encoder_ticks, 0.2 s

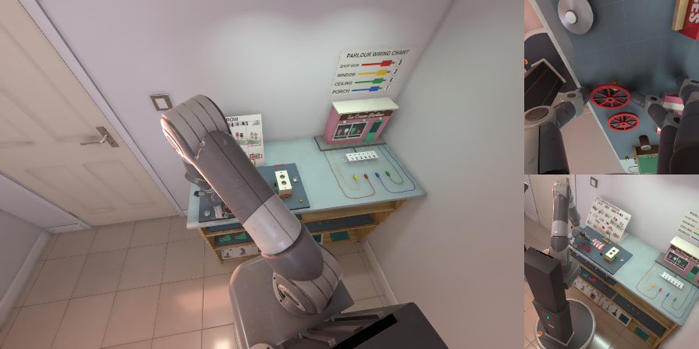R joints -28 46 -7 110 -21 41 49, 504 120 40, -8 -24 -97, 89 -45 4, 60, tips 0 -45 176, 30 100 173, 0 39 177, -30 100 174. Torso joints 869. Base. Head -21 52. Camera 10 129 882, 58 -23 -78, -36 -93 0
1731,2567,1967,3300,1807,2509,2601,60,0,-45,176,30,100,173,0,39,177,-30,100,174,869,0,0,2048,1805,2636

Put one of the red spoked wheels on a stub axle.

1732,2565,1967,3298,1807,2512,2600,45,0,-38,175,30,100,173,0,33,177,-30,100,174,869,0,0,2048,1806,2636
